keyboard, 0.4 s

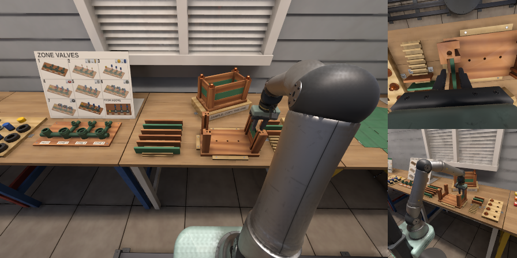R 312 495 503, 0 100 0, -100 0 4, 30. Base. Camera 1446, 0 71 71, 100 0 0

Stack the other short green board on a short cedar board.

> d29 r52 w21 e19
